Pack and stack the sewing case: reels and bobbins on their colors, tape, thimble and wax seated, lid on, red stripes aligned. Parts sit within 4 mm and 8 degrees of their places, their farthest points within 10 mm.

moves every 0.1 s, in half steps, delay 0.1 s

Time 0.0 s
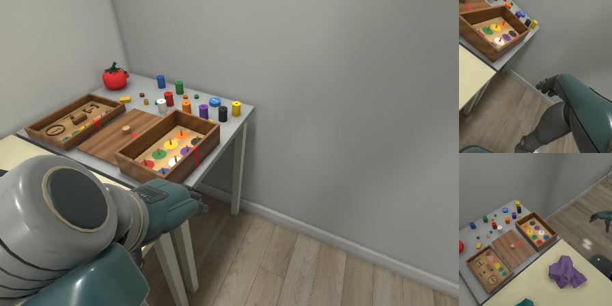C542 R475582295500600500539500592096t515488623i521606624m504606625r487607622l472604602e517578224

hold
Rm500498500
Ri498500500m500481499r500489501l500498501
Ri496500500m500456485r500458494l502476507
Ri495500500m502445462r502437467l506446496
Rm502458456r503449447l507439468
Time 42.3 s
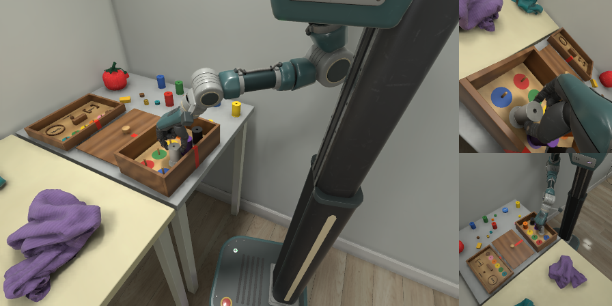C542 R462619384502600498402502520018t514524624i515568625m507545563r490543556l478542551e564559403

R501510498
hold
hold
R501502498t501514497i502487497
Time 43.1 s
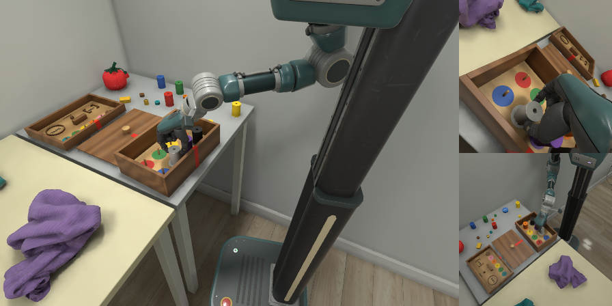C542 R462621384502600498402502520020t514522624i515570625m507545563r490543556l478542551e564559403

Rt500498500i500502500
Rt500496500i500504500
Ri500505500m500499505r500498504l501498504
Rt501498500m500500506l500499503
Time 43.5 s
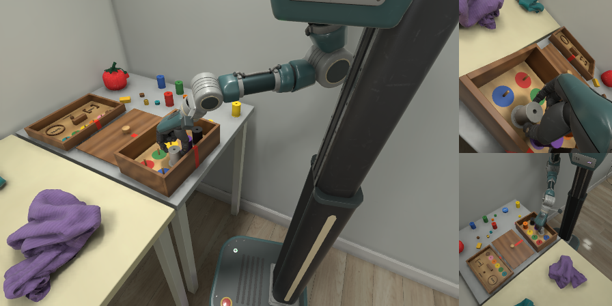C542 R462621384502600498402502520025t514519624i515573625m507545563r490543556l478542551e564559403

R501494498m500500506r500498507l501498506
R500476500m500500506r500500504
R497460514500502500500t500498500i500502500r500500502l500499502
R490456546500508500500m500499504r500500502l500500502
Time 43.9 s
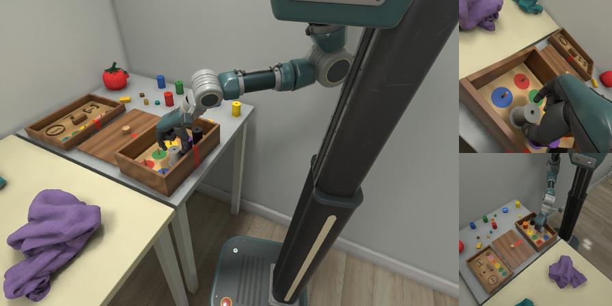C542 R462618385501600498402502520027t515518624i515576626m507544571r490541562l479540557e564559403

R483462579500514500500r500500502
R477474599501518498500
R474482606503518499500r500500502l501500501
R474488606502520501500l501500501
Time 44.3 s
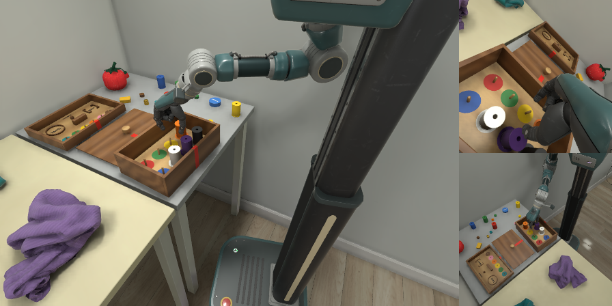C542 R458611401502600498405503530029t515516624i515577625m507544574r490541564l478540558e562558410

R475490609502520501500e476496548
R475494609500520500500r500499501
R475498609500520500500
R475500609503520499500
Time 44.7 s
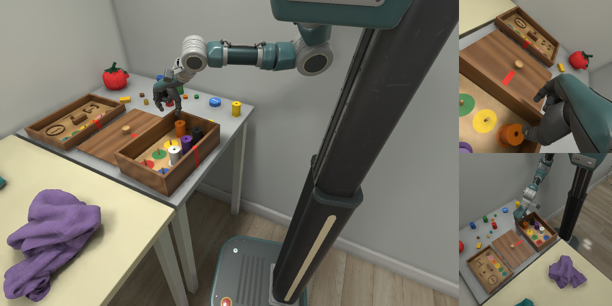C542 R452610424501600498410502543029t515516624i515577625m507544574r490540566l479539559e557558419

R477502609503520499500
R478504608502518501500
R478506608502518501500
R476508607502520501500
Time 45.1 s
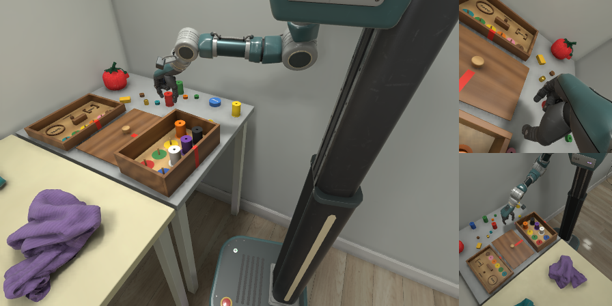C542 R447611447501600498417502555029t515516624i515577625m507544574r490540566l479539559e550557426

R476512607502520501500
R477518603502520501500
R481524589502516501500
R487530564502512501500
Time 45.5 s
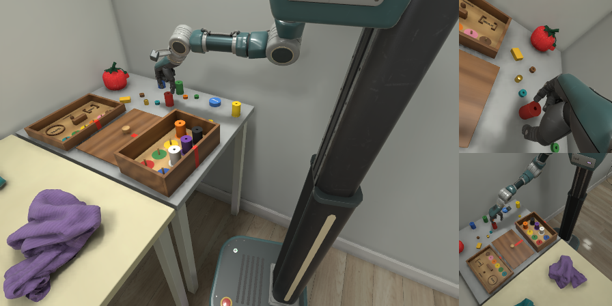C542 R441614469501600499425502566029t515516624i515577625m507544574r490540566l479539559e540556431

R494528536
R499516513
hold
R502498496500502500500
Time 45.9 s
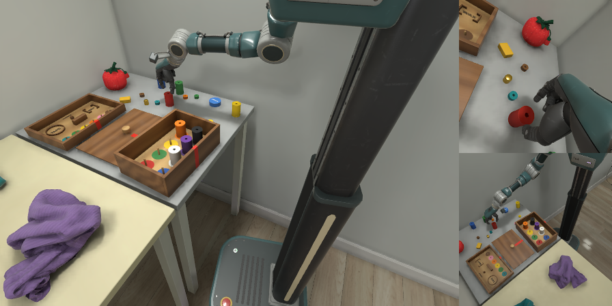C542 R440619477501600499428502569029t515516624i515577625m507544574r490540566l479539559e534555433

hold
hold
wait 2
R503498497
R506498496
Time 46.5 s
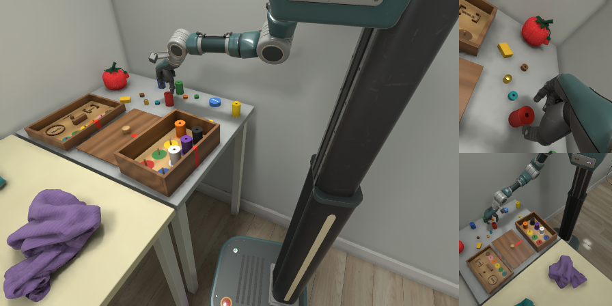C542 R440619477501600499428502570029t515516624i515577625m507544574r490540566l479539559e534555433

hold
hold
hold
R501512498
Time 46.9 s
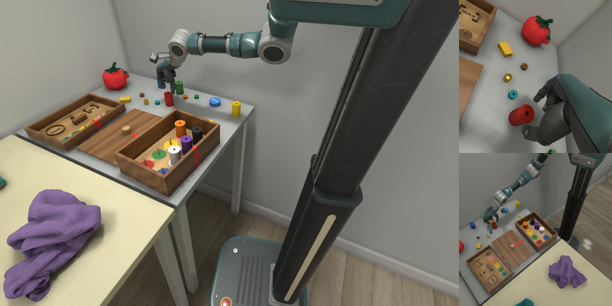C542 R440619476501600499428502570029t515516624i515577625m507544574r490540566l479539559e535555433

R502526496t500503500i500497500
R502530496t500505500i500495500
R501524498i500494500
R501518498t500504500i500494500
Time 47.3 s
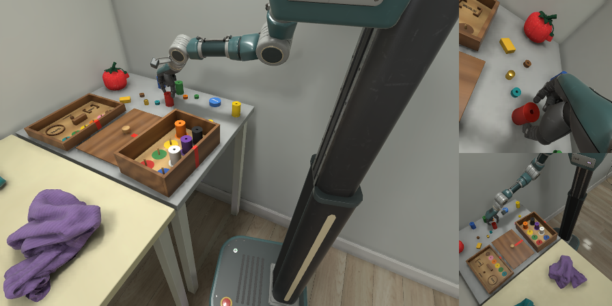C542 R440624476502600499428502570024t515519624i515574626m507544574r490540566l479539559e534556432

R502512496t500504500i500494500
Rt500504500i500494500
Rt501500500i500498500
R503500499t501506499i501493498m500500499r500500499
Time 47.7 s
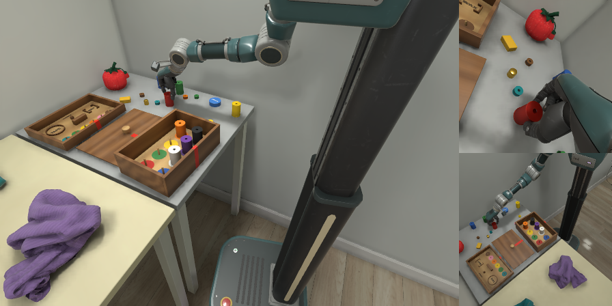C542 R440626476501600499428502570020t515522625i515569626m507544574r490540566l479539559e533556431

Rt501512498i502488497m500500497r500500497l500500497
R503496499t501515497i502486496
R502480496m500500497r500500497
R500462489t501515496i502485496m500500497r500500497l501501498
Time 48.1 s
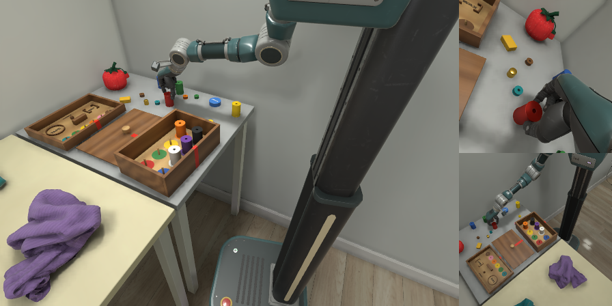C542 R440626476502600499428502570018t515523624i515568625m507544571r490540564l479540557e533556431

R499444465502496501500m500500497r500500497l501501498e523494507
R502436438500492500500m500500497r500500497l501501498e530498501
R501438414500490500500m500500497r500500497l500500498e529504488
R500446400500490500500
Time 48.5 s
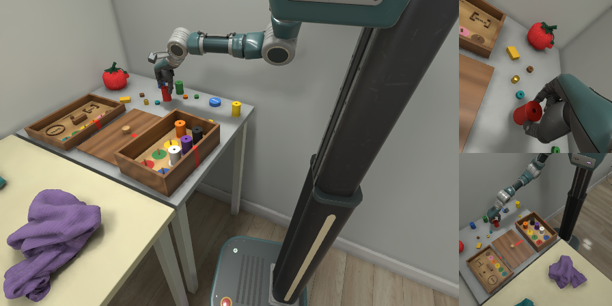C542 R440614468501600499426502567018t515523624i515568625m507544568r490540560l479541554e537556432

R498456393500488500500m500500497r500501497l500500498
R499462392500488500500
R500470390500488500500
R501472388498488499500m500501498r499501499l500501499
